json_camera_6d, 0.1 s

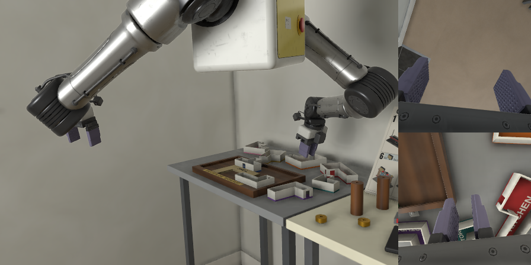R 387 69 1352, -10 89 45, 85 -15 50, 22. L -358 20 1173, 14 93 34, 80 10 -59, 94. Base. Camera 462, -6 -98 -20
{"right": {"position": [0.387, 0.069, 1.352], "rotation": [-0.514, -0.432, 0.741, 0.851, -0.152, 0.502], "gripper": 0.022}, "left": {"position": [-0.358, 0.020, 1.173], "rotation": [0.584, -0.350, 0.733, 0.800, 0.096, -0.592], "gripper": 0.094}, "base": [0.000, 0.000, 0.000]}

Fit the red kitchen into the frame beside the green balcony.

{"right": {"position": [0.420, 0.069, 1.364], "rotation": [-0.266, -0.441, 0.857, 0.964, -0.112, 0.241], "gripper": 0.022}, "left": {"position": [-0.358, 0.020, 1.173], "rotation": [0.584, -0.350, 0.733, 0.800, 0.096, -0.592], "gripper": 0.094}, "base": [0.000, 0.000, 0.000]}
